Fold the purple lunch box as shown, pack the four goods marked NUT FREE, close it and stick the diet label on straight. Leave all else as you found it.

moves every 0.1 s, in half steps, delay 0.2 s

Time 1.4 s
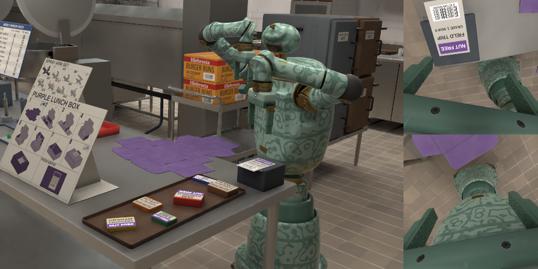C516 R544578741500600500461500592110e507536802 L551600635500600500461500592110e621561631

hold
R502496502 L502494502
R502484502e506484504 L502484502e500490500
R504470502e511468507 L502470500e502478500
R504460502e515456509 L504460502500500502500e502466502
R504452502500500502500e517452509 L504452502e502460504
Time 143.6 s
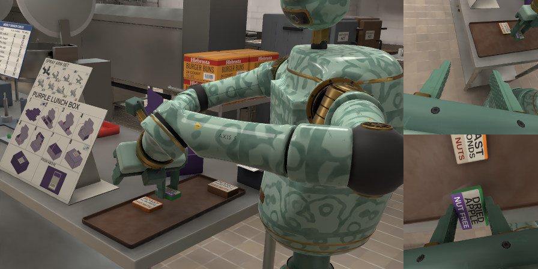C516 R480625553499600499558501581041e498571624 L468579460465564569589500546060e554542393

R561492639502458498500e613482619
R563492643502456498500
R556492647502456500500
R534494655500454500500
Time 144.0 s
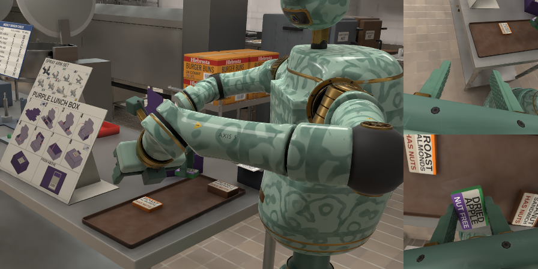C516 R493621581499600499532501595041e518566650 L468579460465564569589500546060e554542393

R504496655502454498500
R472500650502456500500
R448502644502458500500
R439502636502458502500
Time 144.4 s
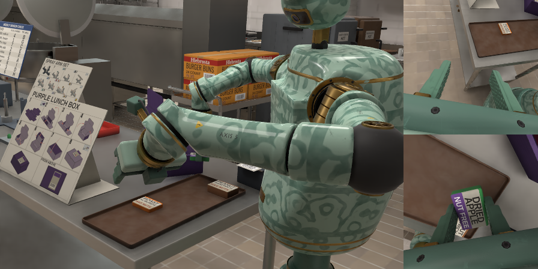C516 R500620614500600499498501600041e548552667 L469579460465564568589500546060e554542393

R439502630502462502500
R442502624502474502500
R447504614502486502500
R451504604
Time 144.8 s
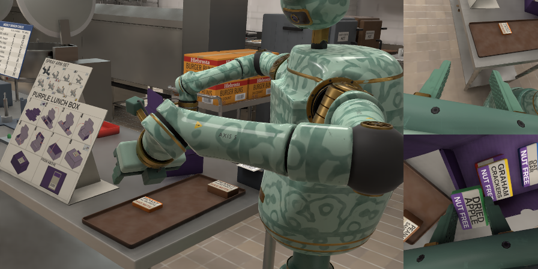C516 R488621645500600499467501594041e554548668 L468579460465564568589500546060e554542393

R459502589
R476502552
R491500517
hold
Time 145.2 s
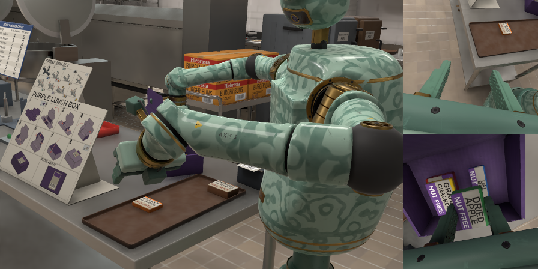C516 R477621668500600498461501592041e549552667 L468579460465564568589500546060e554542393

hold
hold
hold
R500534498
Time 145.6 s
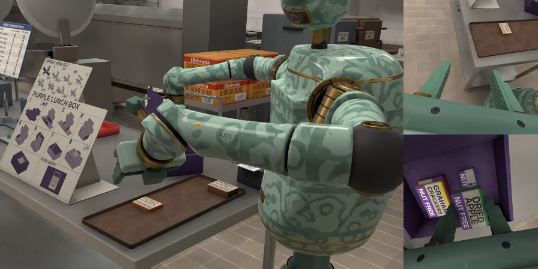C516 R476621670500600500461500592041e548552667 L468579460465564568589500546060e554542393

R500568500
R500580500502500500500
R500574500
R500546500
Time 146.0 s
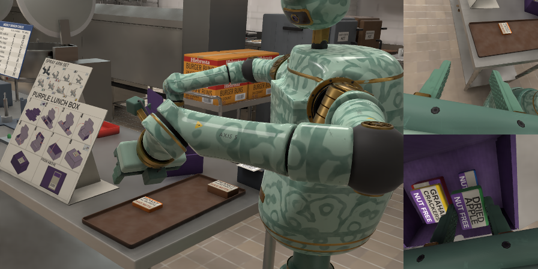C516 R476629670500600499461501592041e546555666 L468579460465564568589500546060e554542393

R502518500
R502504500
R500500500500500500510
R500498500500500500509
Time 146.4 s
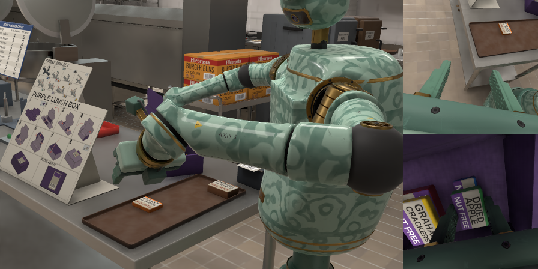C516 R476640670500600500462500592041e544559665 L468579460465564568589500546060e554542393

R500496500
R502486500
R502472500
R500444500
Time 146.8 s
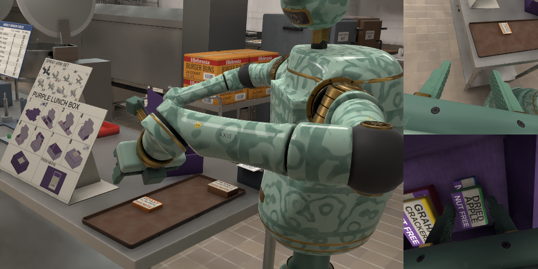C516 R476640670500600500461500592050e544559665 L468579460465564568589500546060e554542393

R504420494
R522412478
R542414457498498500500
R564432433496490500500
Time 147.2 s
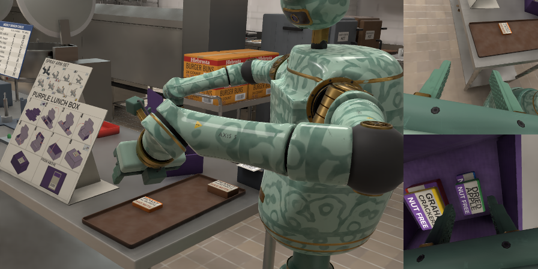C516 R476628670500600500461499592050e547554666 L468579460465564568589500546060e554542393

R579452414494480502500
R588462403490468503500e578452504
R585466394486456505497e568460497
R562468379483450507500e542478497
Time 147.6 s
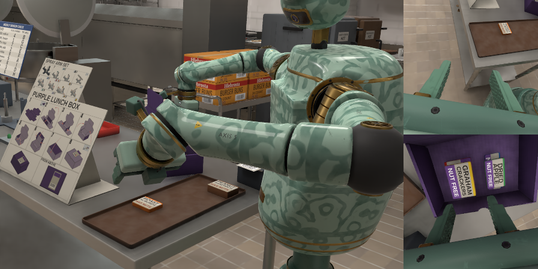C516 R489613656498600499454500589050e560543669 L468579460465564568589500546060e554542393

R535472366484450505497
R503474360484448505500
R485478360481448507500
R479480366483452507500
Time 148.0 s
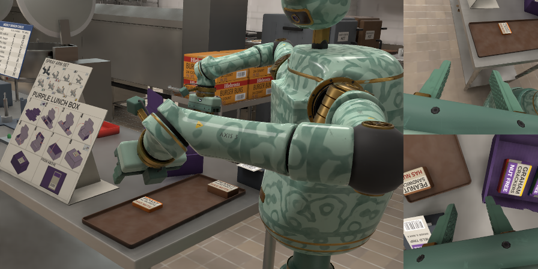C516 R502606630495599488427504568045e569538668 L469579460465564568589500546060e554542393

R479480368485454507496
R480480376485456507500
R481480384485458507500
R482482394488462505500e403534460
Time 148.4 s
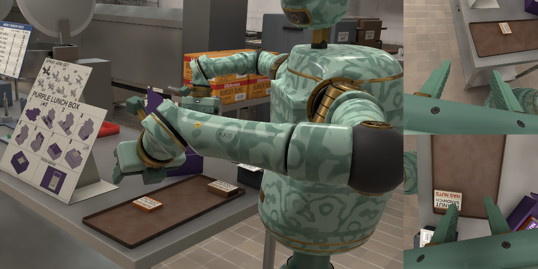C516 R498601601497597476407506535041e549549667 L468579460465564568589500546060e554542393

R485486411490470505500e417524457
R492492447494482504500
R499496486
R502498500
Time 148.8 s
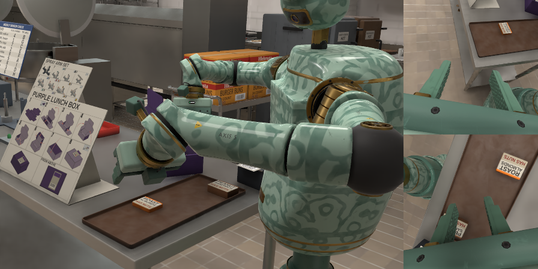C516 R494598578501594467400504507041e528557659 L468579460465564568589500546060e554542393

hold
hold
hold
B499500500
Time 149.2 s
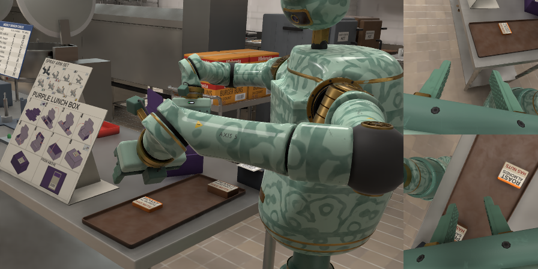C516 R494597576501594466400503504041e526558658 L468579460465564568589500546060e554542393

B497498501
B493494501
B488491502
B485489503
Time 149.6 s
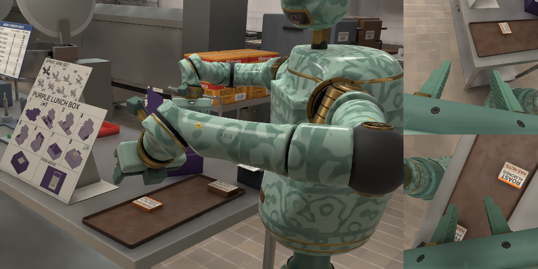C516 R494597576501594466400503504041e526558658 L469579460465564568589500546060e554542393

B482487504
B478484504
B474482505
B471480505
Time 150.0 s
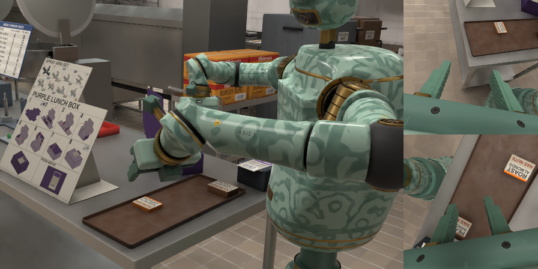C516 R500597580502594466400503504041e532558663 L476579465464564568588500547060e562542398

B468477506
B465475507
B463473507
B461472507
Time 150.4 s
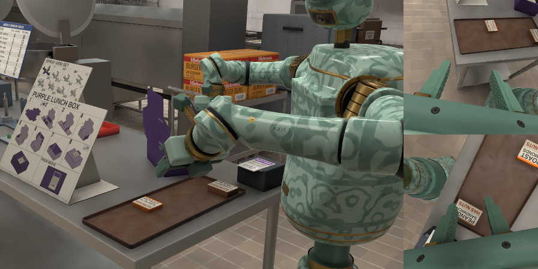C516 R511597588502594466400503502041e542558671 L489579472463564568588500548060e577542408

B459471508
B458469508
B457468508
B456468509
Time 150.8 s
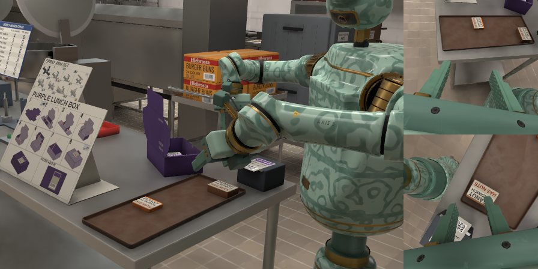C516 R527597600503594466400503500041e556558684 L508579484461564567586500550060e596542421

B455468509
B455468508
B455467508
B456468508
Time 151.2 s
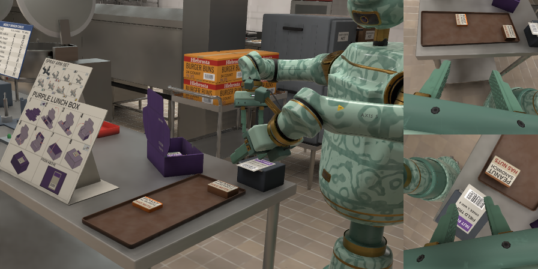C516 R544597614504594466400503497041e571558698 L528579497459564566585500552060e618542436

B457469509
B458469508
B459470508
B461472508
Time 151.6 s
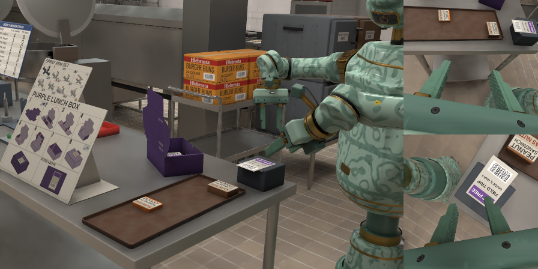C516 R561597628505594466400503494041e585558713 L548579511458564564584500555060e640542453

B464474507
R498500498 B465475506
B467477506
B471480506
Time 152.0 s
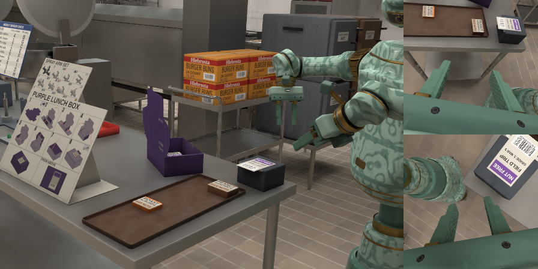C516 R576597641506594466400503492041e598558726 L566579523456564563582500557060e659542467

B475482505
B478484504
B481486503
B485489503
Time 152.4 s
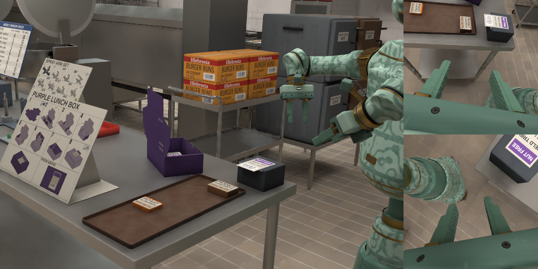C516 R587597651506594466401503490041e607558737 L579578533455564563581500558060e673542478

B489492502
B492494501
hold
B501497501
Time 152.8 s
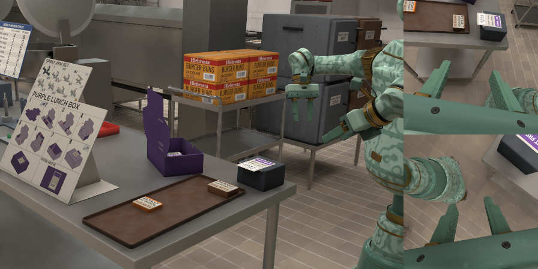C516 R593597656506594466401503489041e612558742 L585578539455564562581500559060e680542485

B504493502
B507487503
B511480504
B515474506
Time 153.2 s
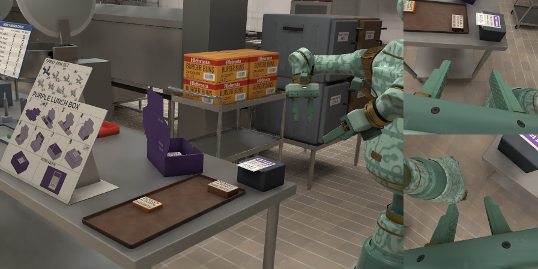C516 R592597657507594467401503489041e612558744 L585579540454564562581500559060e680542487

B518469507
B521464508
B523459510
B526454511
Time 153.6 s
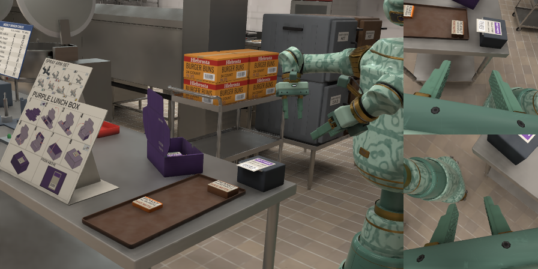C516 R583597666507594467401503487041e601558753 L578579548453564561580500560060e674542497

B528451511
B529449511
B530447512
B530446512
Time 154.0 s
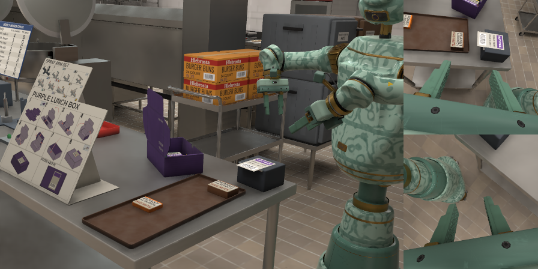C516 R567597680508594467401503484041e582558767 L566579562451564560578500563060e663542514

B531444512
B530446512
B531446512
B529449512
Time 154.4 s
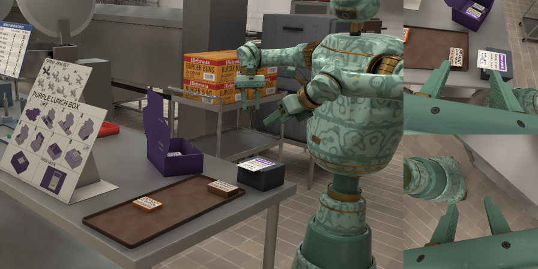C516 R547597697509594467402503481041e559558784 L550579579449564558575500566060e649542534

B528451511
B525456510
B523459509
B521464508
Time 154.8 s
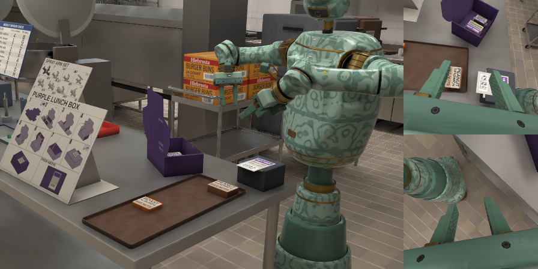C516 R527597712511594468403503477041e536558800 L535579594447564556573500568060e636542553

B518468507
B514474506
B511480505
B507487503
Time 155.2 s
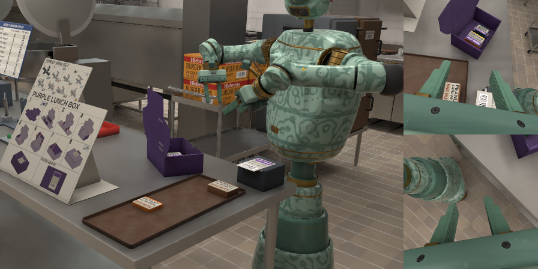C516 R513597722512594468403503475041e520558810 L523579605446564555571500570060e625542566

B503494501
hold
hold
hold
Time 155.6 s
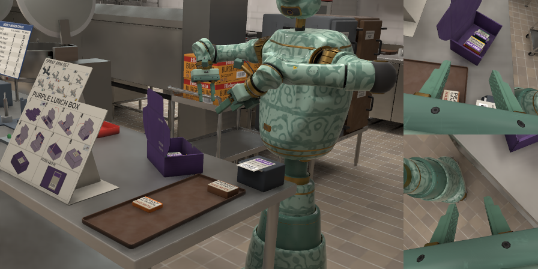C516 R507597726512594468404503474041e513558814 L519579609445564554570500571060e621542571

hold
R468482479494498498500
R435460457486496497500 L496500500500502500496
R416450445482496497500 L470504496496508498500
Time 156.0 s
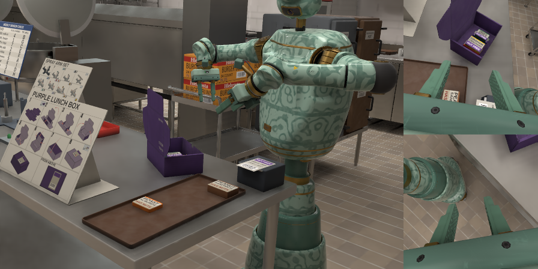C516 R507597726512594468404503474041e513558814 L519579609445564554570500571060e621542571

R408448440482496497500 L440510495491514493496
R397442436480494494500 L420512496487518491500
R393438431478494494500 L412514495485520491496
R394442423476496496500 L406518496485522491500
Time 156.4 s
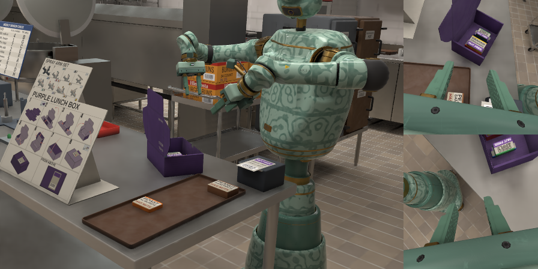C516 R491587715516589458405503470041e506558804 L513580608450567555574501567052e612540570

R400452418478496496500 L407520503485522491496
R411466411478496496500 L414526517485522491500e376516546
R422482403478496498500 L423534530485520491496e390536551
R435496405482498499500 L439538537487518491500e405540555
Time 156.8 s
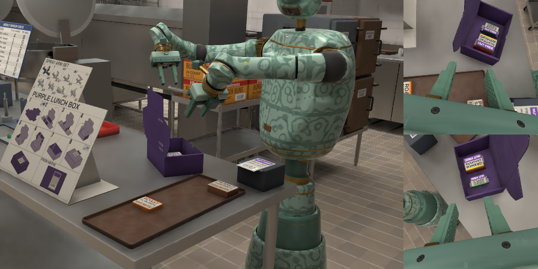C516 R467575698523581445406503465041e496556783 L493584607465576555585501553044e584537576

R451502416486500499500 L453534538489514493500e428528550
R474500450490500501500 L474520524492508497500
R493500483
hold
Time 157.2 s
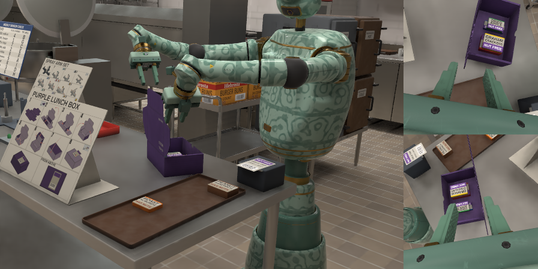C516 R452573678528572436408501461041e493553757 L478591615479583551592499539040e563544588

hold
L500500500
hold
L500500500
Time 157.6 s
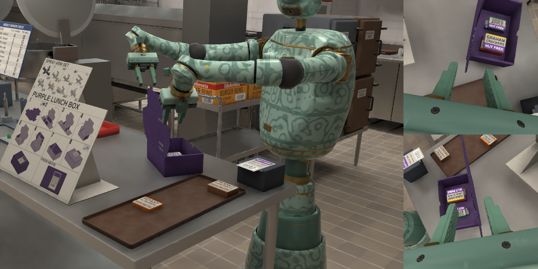C516 R452573676527571435408500461041e493552754 L477592616479584550592500538040e561544589

L500498500
L500498500
hold
hold
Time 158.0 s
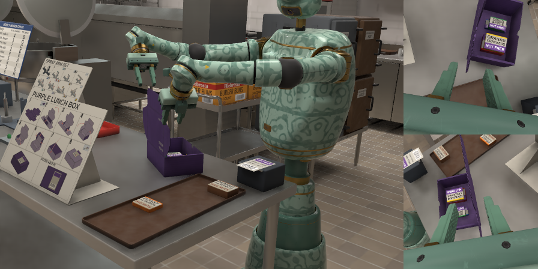C516 R451574676527571435408500462041e493552754 L477592616479584550592500539040e561544589

hold
R509518483 L493520513500500498497e491520509
R517536467500500500497 L486540525500500496500e478534520
R517540463 L486546525
R513532469500500500493 L490538523500500500491
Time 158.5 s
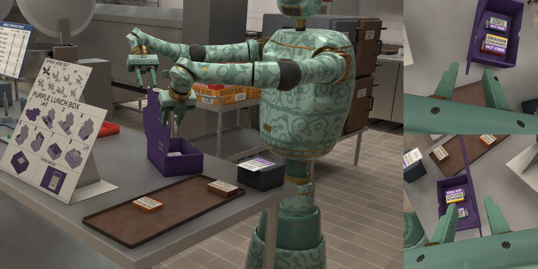C516 R453576674527571435408500462039e493553754 L476595618480584551592499538037e560546590

R509520483 L497524516
R507506493500500500469 L499510508500500500472
hold
R500500500
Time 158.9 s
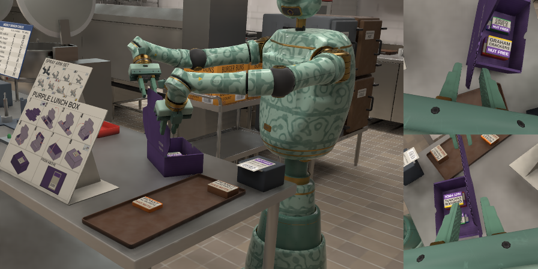C516 R455582668527571435408500461017e494557750 L474602621481584551592498538015e557551593

hold
hold
hold
R502500500500500504500
R506502502493500515500
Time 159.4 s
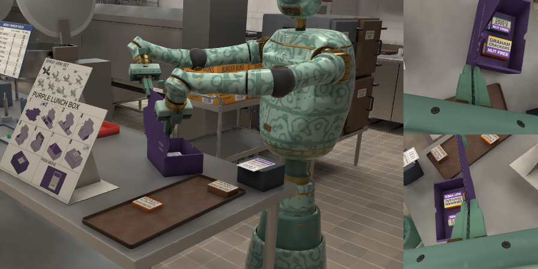C516 R455583668527571435408500461001e494557750 L474603622481584551592498538001e556551594

R512504505487500533500
R517508507478500552500
R521510510470500568500
R523518510465500581500
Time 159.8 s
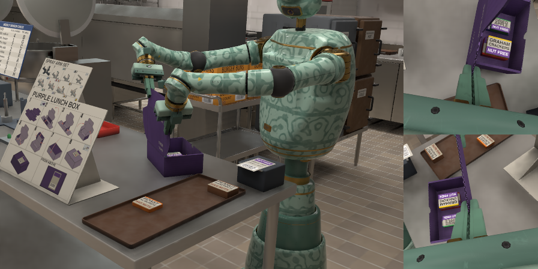C516 R456583668518570431409486462001e494562758 L474603622481584551592498538001e556551594

R523524510460500593500
R521530508458498599500
R518532505460498597500
R512528503465500585500
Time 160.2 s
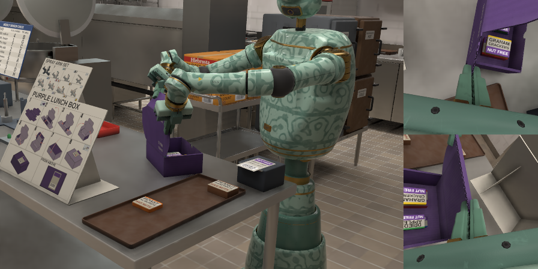C516 R460585670479548415437427474002e504583778 L474603622481584551592498538001e556551594

R508524501472500570500
R502520498475500560500
R498520500475502558500
R494520502475502560500
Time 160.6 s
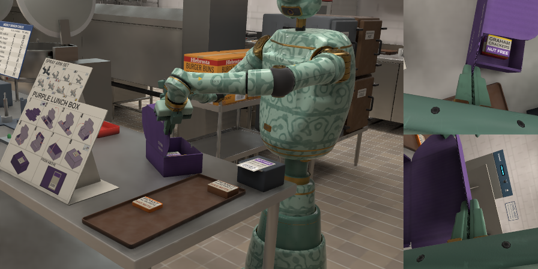C516 R463591671462502408497400499001e518599786 L474603622481584550592498538001e556551594

R494516500480500553500
R496510498487500537500
R500502498500500506500
R504492500512502473500
